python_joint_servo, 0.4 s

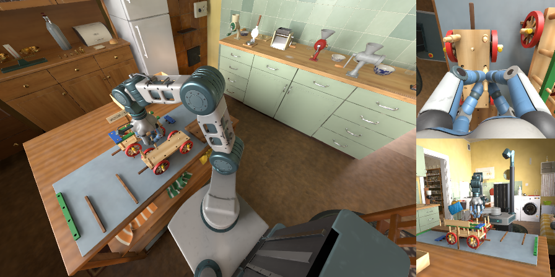R joints 49 -78 12 99 0 69 67, 491 54 953, -1 0 -100, 79 -61 0, 7, tips 0 -13 156, 13 0 156, 0 13 156, -13 0 156. Torso joints 525. Base. Camera -2 115 1490, 47 -40 -79, -65 -76 0
arm.servo_j([0.860, -1.368, 0.213, 1.732, 0.001, 1.203, 1.166])
arm.gripper.move(0.007)
arm.move_thumb(0.000, -0.013, 0.156)
arm.move_index(0.013, 0.000, 0.156)
arm.move_middle(0.000, 0.013, 0.156)
arm.move_ring(-0.013, 0.000, 0.156)
torso.move(0.525)
base.move(0.000, 0.000, 0.000)

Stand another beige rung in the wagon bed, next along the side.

arm.servo_j([0.867, -1.367, 0.209, 1.736, -0.010, 1.198, 1.168])
arm.gripper.move(0.000)
arm.move_thumb(0.000, -0.005, 0.152)
arm.move_index(0.001, 0.000, 0.149)
arm.move_middle(0.000, 0.000, 0.149)
arm.move_ring(0.000, 0.000, 0.150)
